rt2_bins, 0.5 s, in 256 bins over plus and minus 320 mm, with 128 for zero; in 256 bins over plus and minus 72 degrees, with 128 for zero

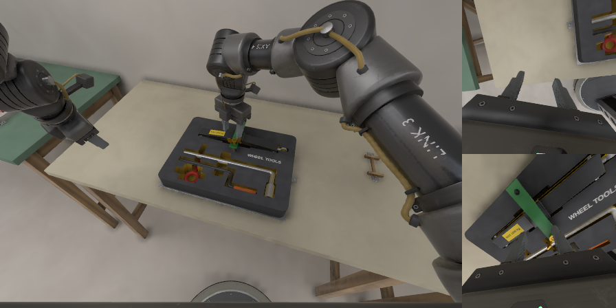R 622 -4 119, 0 0 -100, -66 -75 0, 49. L 498 361 219, 37 6 -93, -61 -74 -29, 58. Base. Head 0 50. Camera 127 0 594, 64 0 -77, 0 -100 0

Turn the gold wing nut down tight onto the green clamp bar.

0 115 139 128 128 128 159 139 128 128 128 128 128 128 121 128 128 128 128 128
